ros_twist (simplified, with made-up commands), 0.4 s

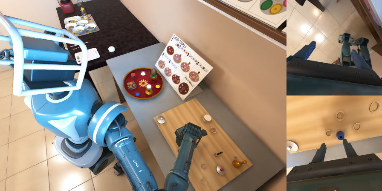R 210 -510 83, 0 1 -100, -53 -85 -1, 52. L 247 329 238, 0 0 -100, 0 -100 0, 110. Base. Camera -62 -446 848, 48 31 -82, 52 -85 -1

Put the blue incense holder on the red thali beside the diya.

right_twist: {linear: {x: -0.022, y: -0.040, z: -0.030}, angular: {x: 0.00, y: 0.00, z: 0.00}}
right_gripper: {position: 0.052}
left_twist: {linear: {x: 0.000, y: 0.000, z: 0.000}, angular: {x: 0.00, y: 0.00, z: 0.00}}
left_gripper: {position: 0.110}
cmd_vel: {linear: {x: 0.000, y: 0.000}, angular: {z: 0.000}}
